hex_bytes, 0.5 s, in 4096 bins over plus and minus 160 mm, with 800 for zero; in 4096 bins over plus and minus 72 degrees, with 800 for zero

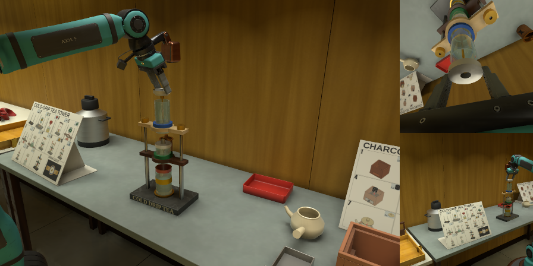R -123 187 1032, 36 90 26, -59 0 81, 56. Base. Camera 610, 0 32 95, 100 -1 0

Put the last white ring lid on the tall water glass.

8407FB893800800800943800800800
